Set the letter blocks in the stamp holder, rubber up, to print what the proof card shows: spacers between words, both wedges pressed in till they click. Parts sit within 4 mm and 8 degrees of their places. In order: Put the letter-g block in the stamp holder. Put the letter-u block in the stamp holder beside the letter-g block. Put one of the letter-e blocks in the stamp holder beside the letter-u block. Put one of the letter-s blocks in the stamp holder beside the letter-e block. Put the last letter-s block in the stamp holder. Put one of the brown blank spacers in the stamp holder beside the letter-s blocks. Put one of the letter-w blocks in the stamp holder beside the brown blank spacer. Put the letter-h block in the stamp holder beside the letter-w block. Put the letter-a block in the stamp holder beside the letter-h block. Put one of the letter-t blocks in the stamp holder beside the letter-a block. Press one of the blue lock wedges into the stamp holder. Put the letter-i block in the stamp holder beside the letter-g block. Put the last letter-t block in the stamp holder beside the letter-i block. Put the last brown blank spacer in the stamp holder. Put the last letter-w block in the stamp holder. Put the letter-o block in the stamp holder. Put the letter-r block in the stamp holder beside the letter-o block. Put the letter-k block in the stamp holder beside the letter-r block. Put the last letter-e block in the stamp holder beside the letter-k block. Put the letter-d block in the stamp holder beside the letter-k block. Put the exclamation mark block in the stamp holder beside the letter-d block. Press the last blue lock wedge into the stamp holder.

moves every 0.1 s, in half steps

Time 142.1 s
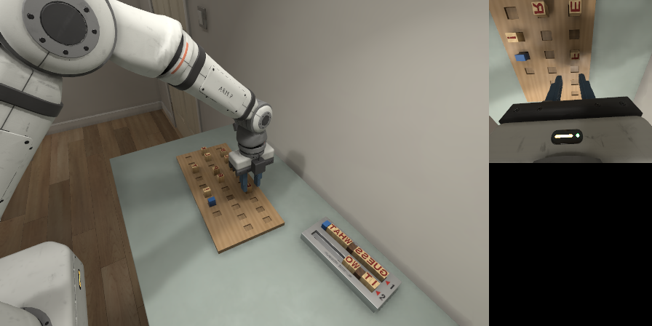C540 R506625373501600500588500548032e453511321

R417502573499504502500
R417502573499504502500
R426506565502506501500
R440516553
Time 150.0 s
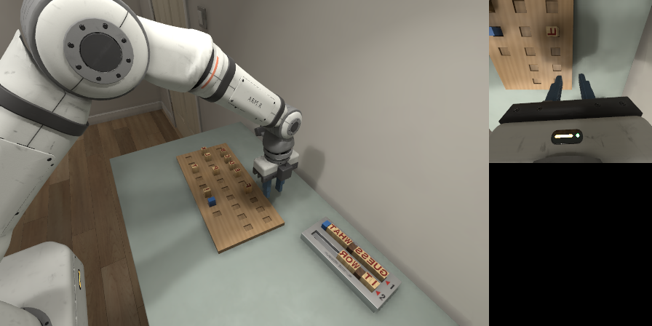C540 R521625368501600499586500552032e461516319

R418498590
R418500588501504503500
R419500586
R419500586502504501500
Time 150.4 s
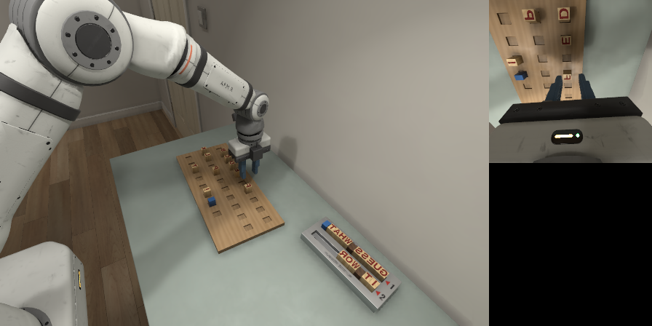C540 R505625386500600500587500549032e453516328

R418498588
R418500588500504500500
R418500588
R418500588499504502500
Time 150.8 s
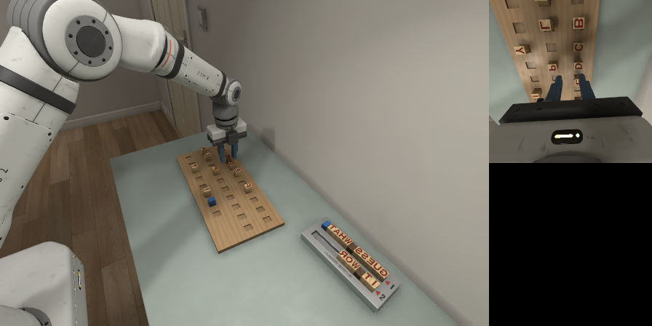C540 R489625404501600499588500547032e445520337

R419500586
R419502586502504501500
R425506579502504501500
R438514567502504501500
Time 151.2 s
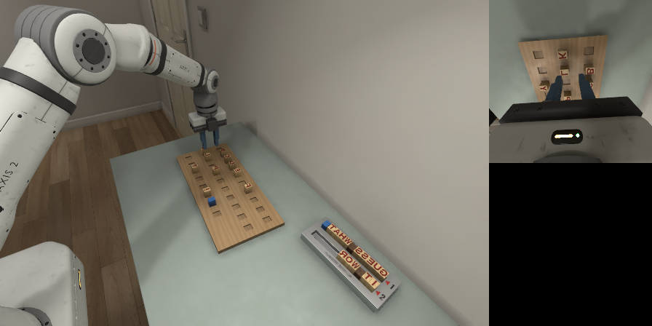C540 R473626422500600499589500545032e437526347

R456522547
R475524526
R491518510
hold
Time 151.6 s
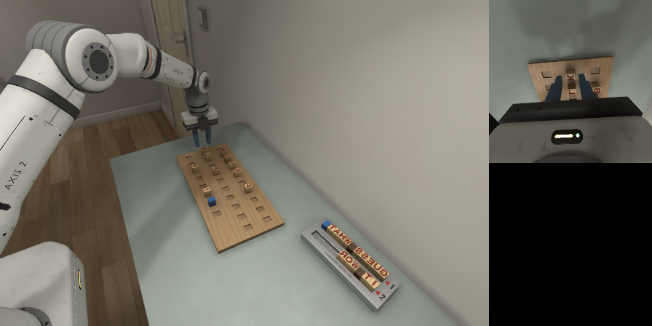C540 R467630428500600500590500544032e435531351

R500502500
hold
hold
R500512500
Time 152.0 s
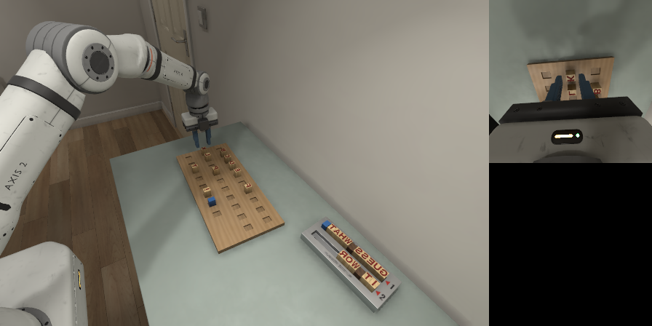C540 R467630429500600500590500544032e435531351

R500526500500500500496
R501532498
R501524498
R501514498
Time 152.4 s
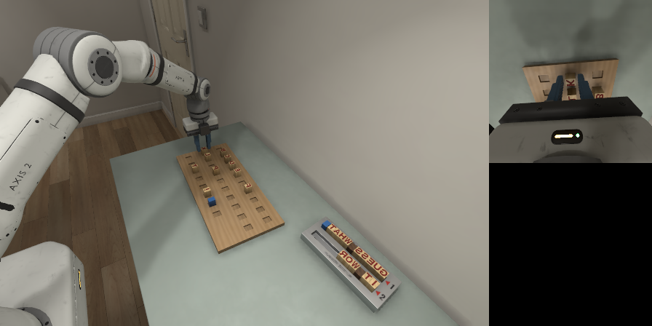C540 R467636428500600500590500544028e436533353

hold
hold
R500498500500500500484
hold
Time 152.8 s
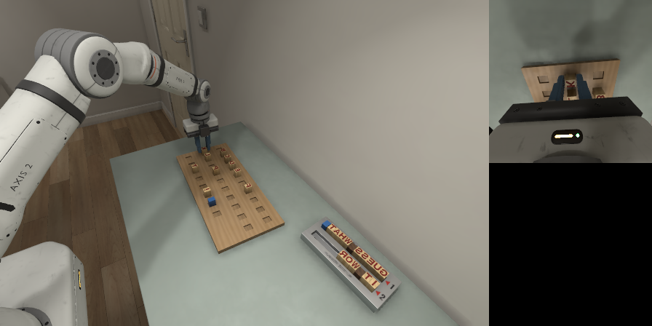C540 R467636428500600500590500544020e436534353

hold
hold
R500498500
R500484500500500500490
R501466498
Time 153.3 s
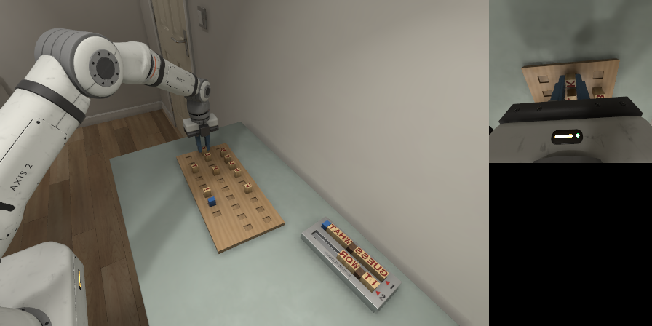C540 R467635428500600500590500544019e436533352

R507440492
R519426481500498500500
R541436456
R562462433498496499500
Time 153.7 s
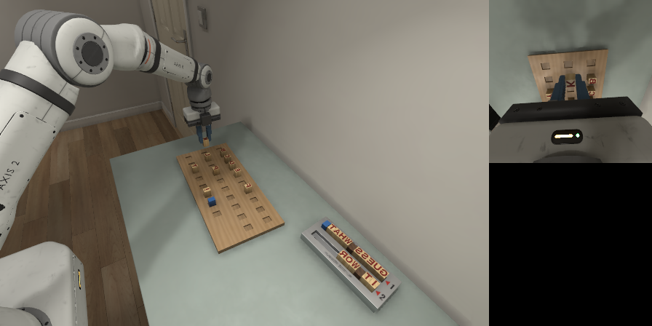C540 R471623424500600500589500545019e436525347

R575486421
R577496419500496500500
R576500417
R577498415500496500500
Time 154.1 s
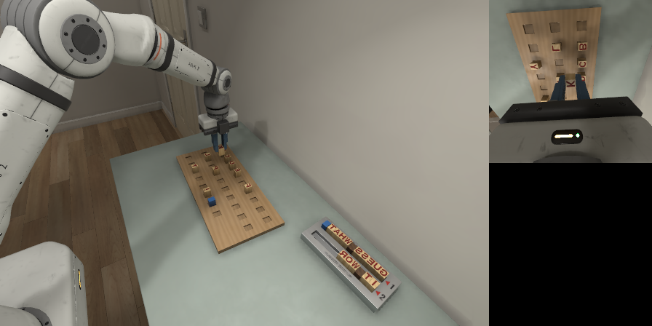C540 R486621408500600500588500547019e443519338

R578498417
R578500417498498499500
R578500417498496499500
R578498417
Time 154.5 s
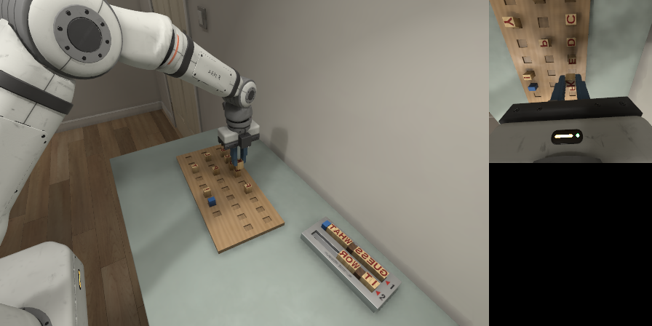C540 R501621391500600500587500549019e450515329

R576498417501496498500
R576500417
R576500417498498499500
R577500419498498499500
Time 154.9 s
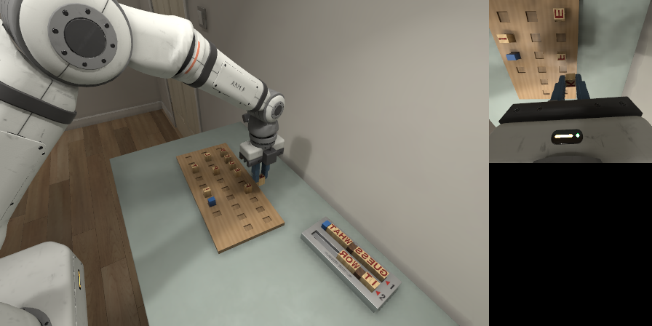C540 R517621373500600500586500551019e457514321

R577500419498496499500
R578500417501496498500
R578498417
R578500417500498500500
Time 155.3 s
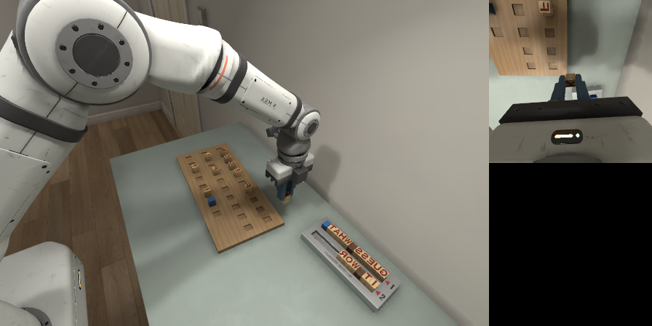C540 R532621357500600500585499553019e465515313

R576500417498496499500
R576500417
R575500419501496498500
R572502422
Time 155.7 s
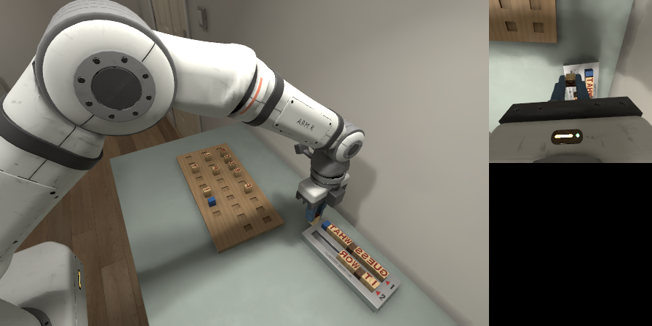C540 R548621340500600500583500555019e473519305

R563510432500496500500
R550518446
R530524470498498499500
R513522485
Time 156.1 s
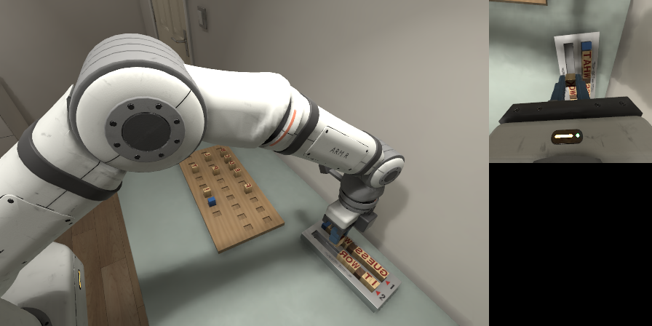C540 R558624328500600500582500557019e480525300

R503512497
hold
hold
hold
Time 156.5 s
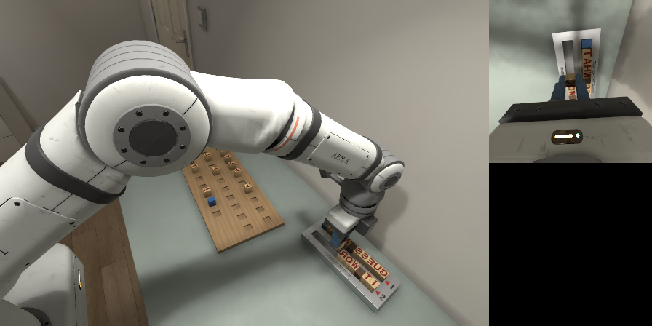C540 R559626328500600500582500557019e480525300

R500512500
R501524498
R501530498
R500526500
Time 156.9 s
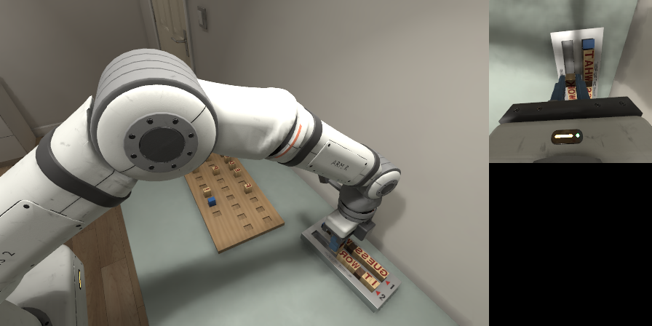C540 R559631328500600500582500557019e482527300

R498524499
R501522498
R501518496
R503512497
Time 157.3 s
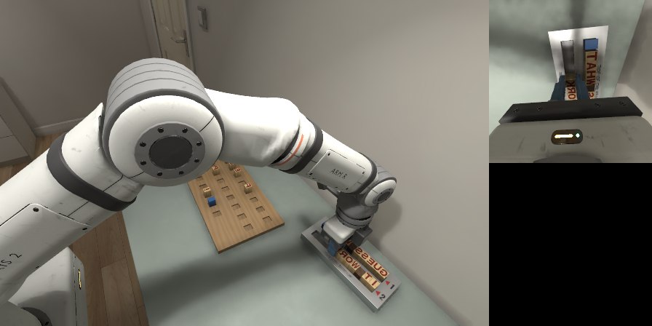C540 R559635327500600500582500557019e483529301

hold
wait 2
R501500498500500500510
R501500498500500500504
hold
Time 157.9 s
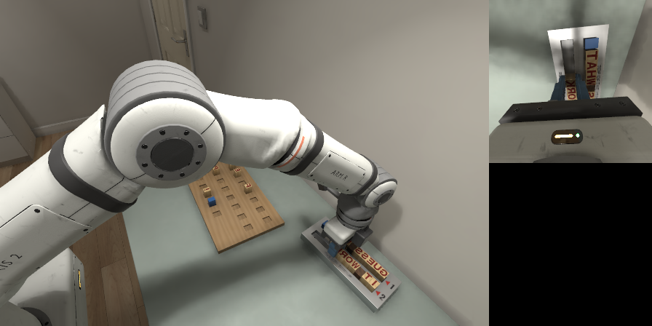C540 R559635327500600500582500557020e483530300

hold
R497490501501500498504
R497470501
R486454517
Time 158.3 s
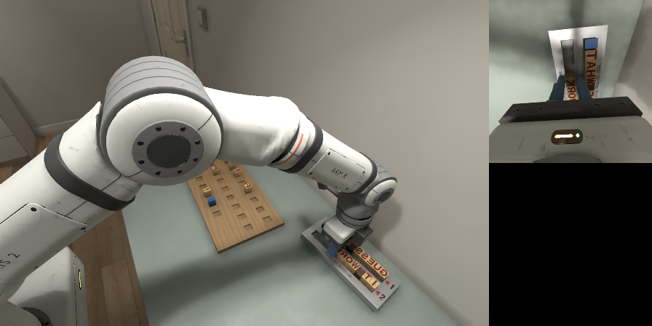C540 R559633327501600500582499557025e482528300

R465450539500502500500
R443462564499504502505
R432478577499506502500
R428494583
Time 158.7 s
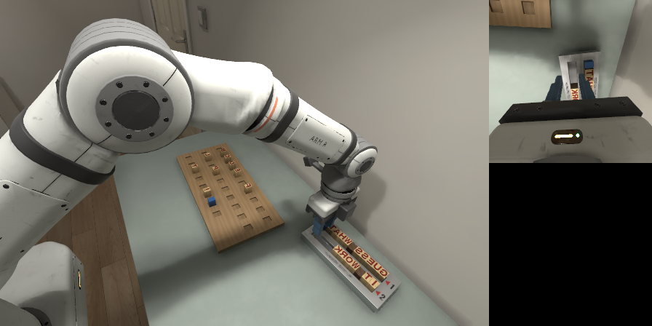C540 R549625338501600500584500555032e475521305

R428500584500504500500
R426500584500504500500
R427500582502506501500
R427500582502506501500
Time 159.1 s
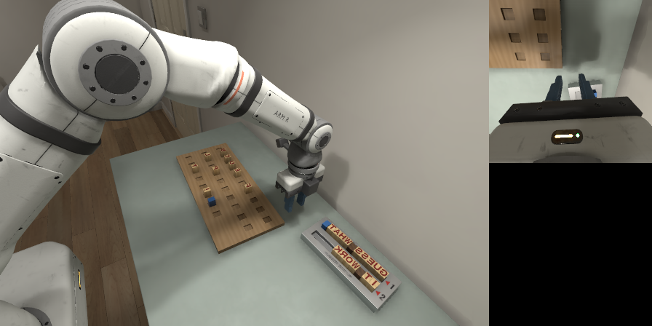C540 R535625356501600500585500552032e468518313

R427498582
R426500584499504502500
R428500584499504502500
R428500583499504502500
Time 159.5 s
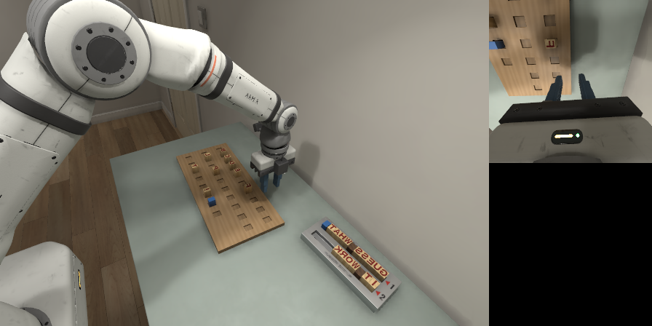C540 R522625371500600500587500549032e460517322

R427498582502504501500
R427500582502506501500
R427502580
R436508572500504500500
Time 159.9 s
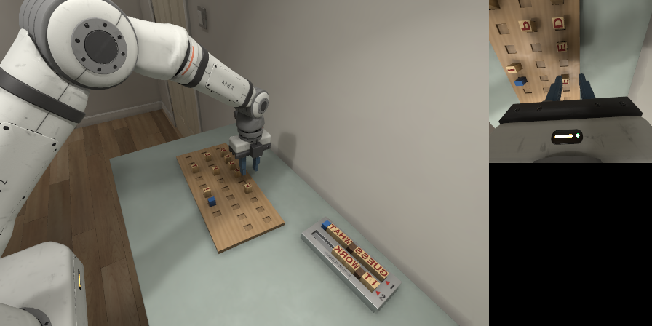C540 R507625387500600500589500546032e453518330

R448514561500504500500
R464520541500504500500
R481524521
R493516508
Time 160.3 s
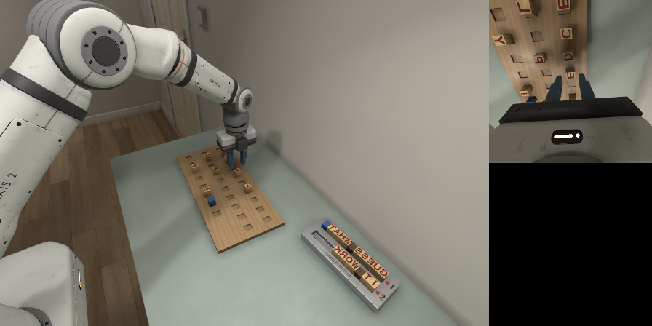C540 R498629399500600499590500544032e450522336

R499508502502500501500
R500502500
hold
hold
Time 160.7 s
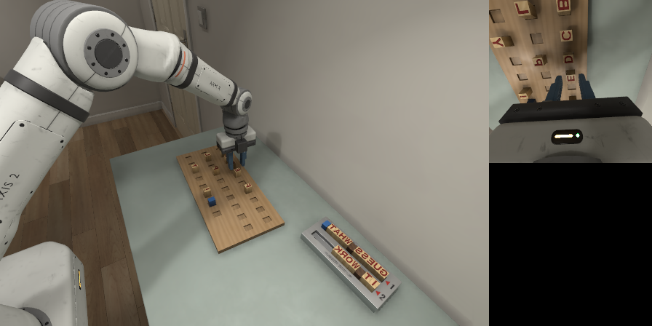C540 R498630399500600500590500544032e450522336

R500512500
R501526498500500500496
R501532498
R502524501
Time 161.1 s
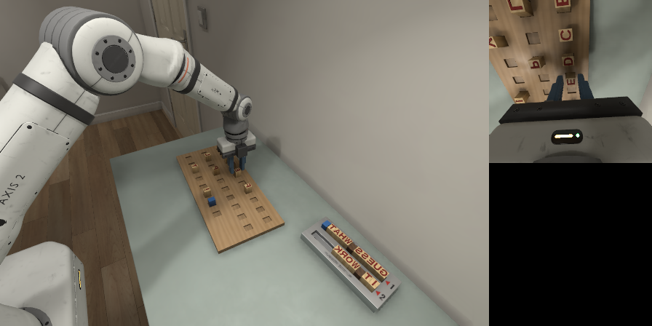C540 R498635399500600500590500544028e451524337

R500512500
hold
hold
R500500500500500500484
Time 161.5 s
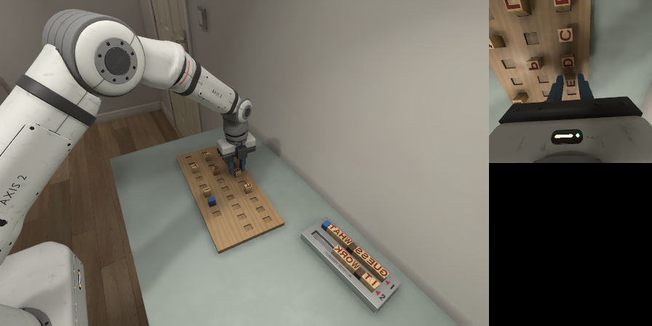C540 R498636399500600500590500544028e452525338

hold
hold
hold
R500496500
R500484500
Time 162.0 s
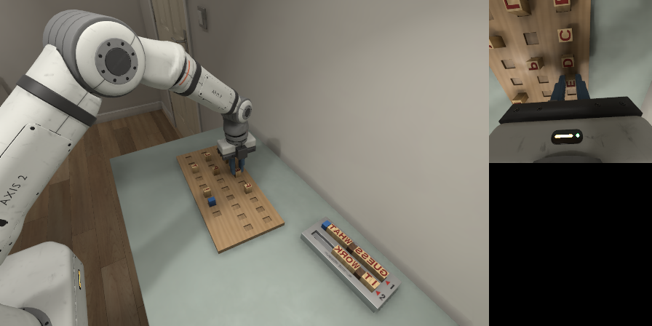C540 R498636399500600500590500544019e452525338

R501466498500500500490
R507440492500498500500
R519424481
R539438455500496500500
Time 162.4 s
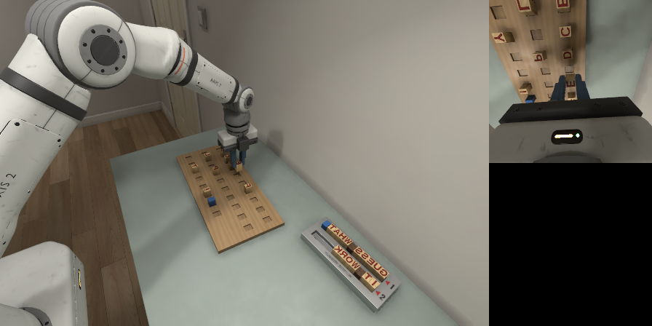C540 R499626397500600500589500545019e450520334

R559464432500496500500
R572486417500496500500
R575494414500496500500
R574498416498494499500
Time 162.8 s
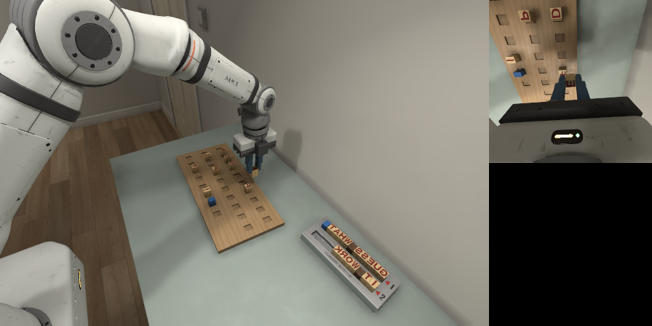C540 R512621382500600501588500548019e455516325

R574500416498494499500
R574502416
R575500414500496500500
R575500414500494500500
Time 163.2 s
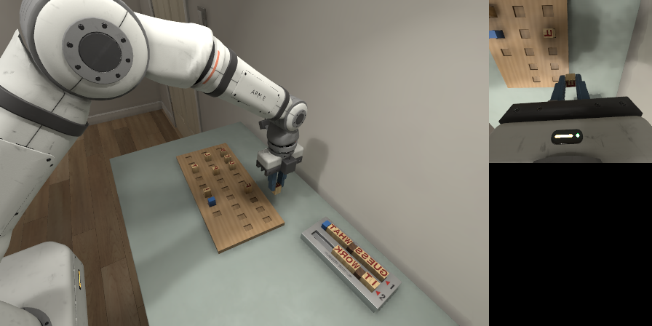C540 R527621365500600500586500551019e463516317

R575500414
R574498416499496497500
R574498416499496497500
R573500418499494497500
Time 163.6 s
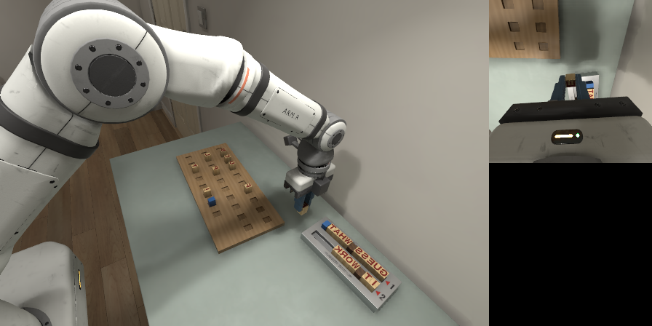C540 R542621347500600500584500554019e470518308

R571504419
R561510431500496500500
R546520445500496500500
R528524469
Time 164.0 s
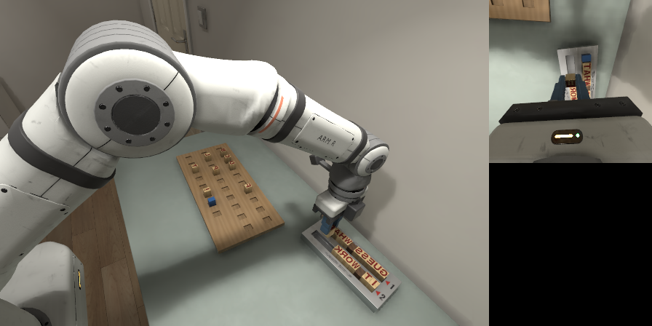C540 R555623333500600500583500556019e477523302

R513520485
R504512495
R501504498
hold
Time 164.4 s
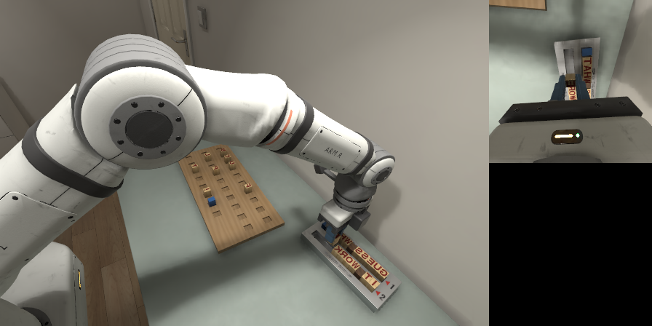C540 R556626331501600500582500557019e479525301

hold
hold
R498512499
R498526499
R500532500
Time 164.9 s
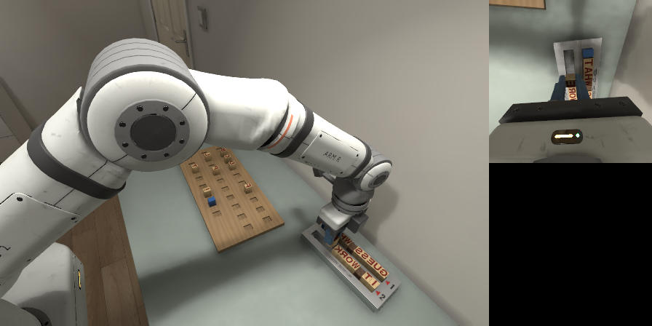C540 R556629331500600500582500557019e480525302

R500526500
R501522498
R501520498
R501518496
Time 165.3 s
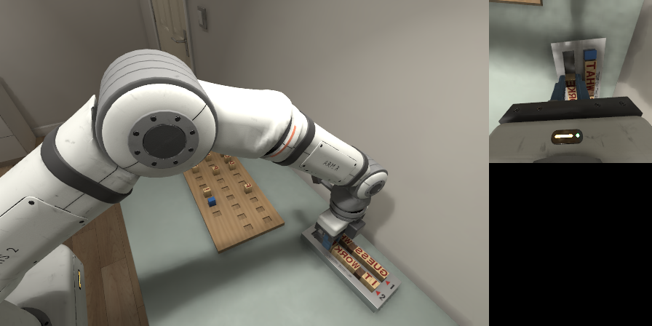C540 R557634331500600500582500557019e481528302

R503512497
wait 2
R500500500
hold
R500500500500500500510
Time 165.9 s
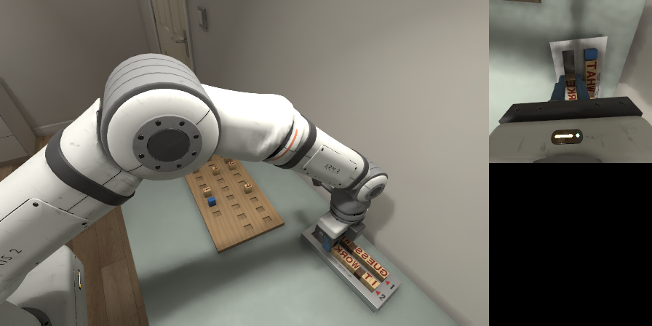C540 R557635330500600500583500557019e482529302

R500500500500500500504
hold
hold
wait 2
R498496499500500500504
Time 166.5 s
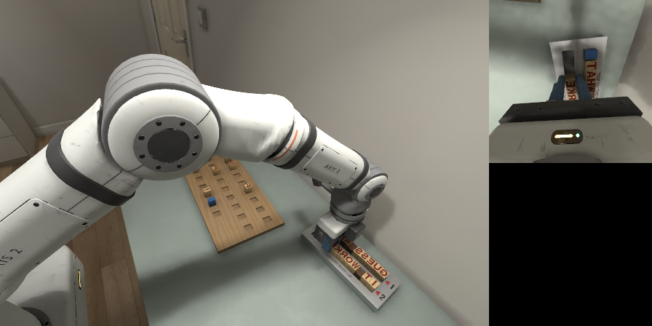C540 R557635330500600500582500557023e482529302

R497478501
R494458506
R473450532
R451456558500502500505
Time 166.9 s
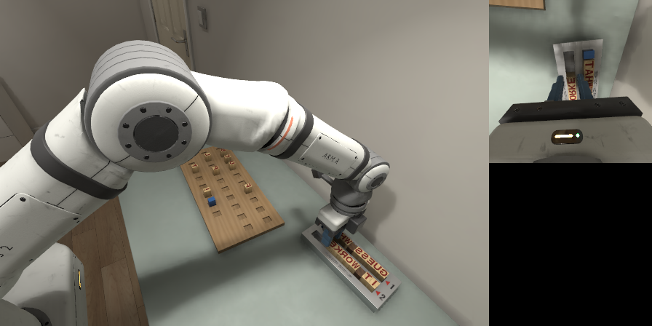C540 R555629333501600500583500556027e479525303

R433472580500504500500
R427488586500506500500
R425500588
R425500588499504502500
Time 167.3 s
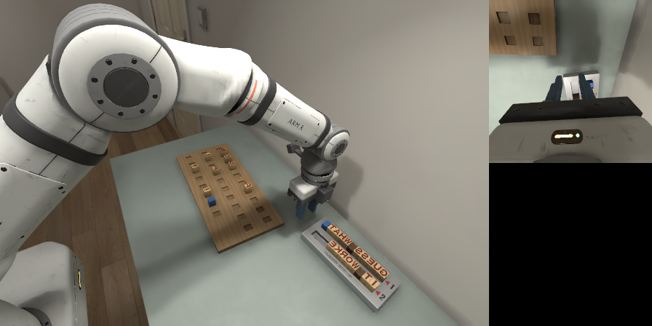C540 R541625350501600500584499554032e471520310

R425500588501506503500
R427500588
R427500588500504500500
R424498590500504500500
